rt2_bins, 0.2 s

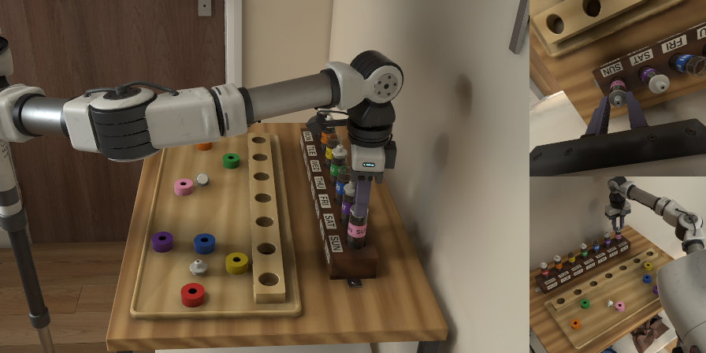R 898 51 129, 1 0 -100, -15 99 -1, 27. Base. Camera 939 -804 696, -20 83 -53, 97 25 2

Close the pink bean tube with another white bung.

0 128 128 129 128 128 128 193 128 128 128
